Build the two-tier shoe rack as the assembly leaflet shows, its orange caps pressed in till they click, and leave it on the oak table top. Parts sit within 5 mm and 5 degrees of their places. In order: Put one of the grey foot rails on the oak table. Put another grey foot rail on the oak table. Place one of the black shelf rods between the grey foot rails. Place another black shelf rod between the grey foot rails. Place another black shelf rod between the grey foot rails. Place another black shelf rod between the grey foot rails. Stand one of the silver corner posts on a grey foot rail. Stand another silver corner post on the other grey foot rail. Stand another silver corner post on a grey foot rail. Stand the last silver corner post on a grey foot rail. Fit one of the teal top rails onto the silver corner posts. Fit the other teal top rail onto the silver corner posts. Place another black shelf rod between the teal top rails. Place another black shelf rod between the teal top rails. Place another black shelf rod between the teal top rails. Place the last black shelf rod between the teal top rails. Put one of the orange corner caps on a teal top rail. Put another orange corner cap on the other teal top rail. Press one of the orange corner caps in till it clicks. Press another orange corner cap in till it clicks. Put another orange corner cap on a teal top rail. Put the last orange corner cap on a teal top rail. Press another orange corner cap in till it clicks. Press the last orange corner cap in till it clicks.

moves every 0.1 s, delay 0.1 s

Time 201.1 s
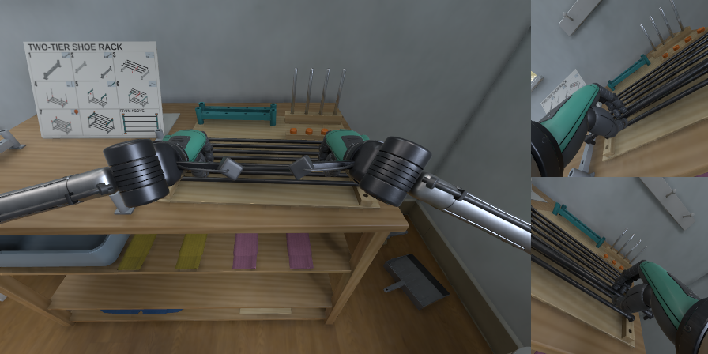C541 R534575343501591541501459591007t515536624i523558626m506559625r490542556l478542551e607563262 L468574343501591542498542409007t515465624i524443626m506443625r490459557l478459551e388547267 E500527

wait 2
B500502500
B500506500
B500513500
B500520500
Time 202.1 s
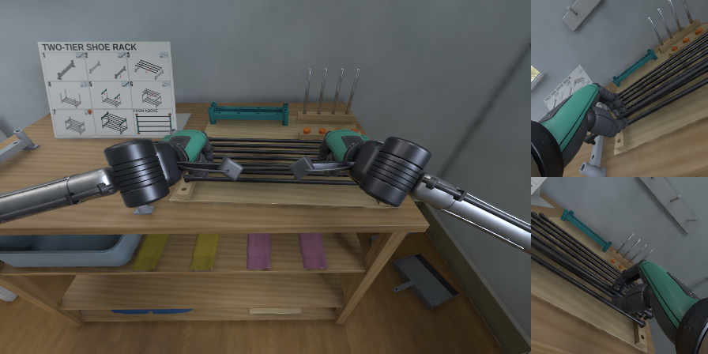C541 R534575343500591541501459591007t515536624i523558626m506559625r490542556l478542551e607564262 L468574343501591542498542409007t515465624i524443626m506443625r490458556l478459551e388547267 E500527

B500550500
B500555500
B500559500
B499563500
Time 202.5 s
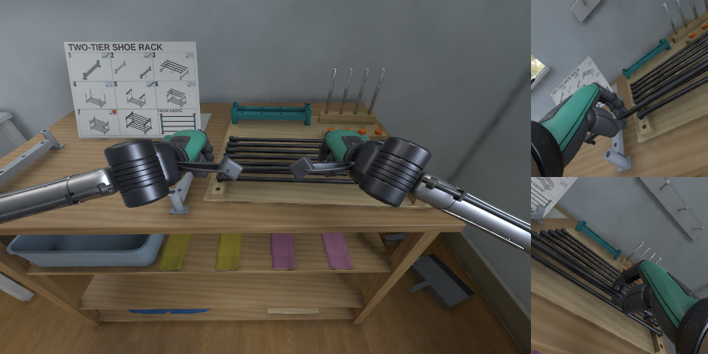C541 R534575343500591541501459591007t515536624i523558626m506559625r490542556l478542551e610563262 L468574343501591542498542409007t515465624i524443626m506443625r490458556l478459551e391547267 E500527

B499565500
B499567500
B500569500
B500570500
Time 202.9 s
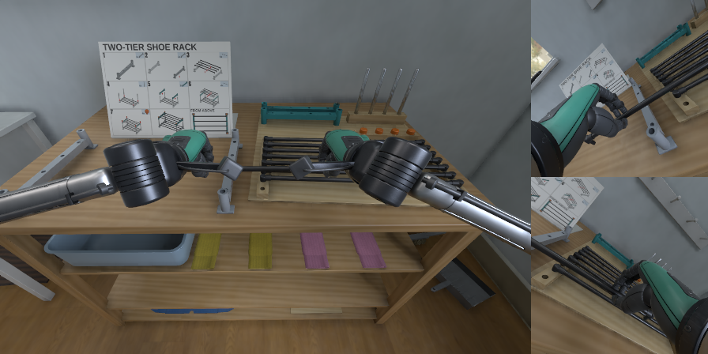C541 R534575343500591541501459591007t515536624i523558626m506559625r490542556l478542551e611564262 L468574343501591542498542409007t515465624i524443626m506443625r490458556l478459551e392547267 E500527

B499570500
B499569500
B499567500
Rt500515494i499490496m500492496r500502500 B500565500
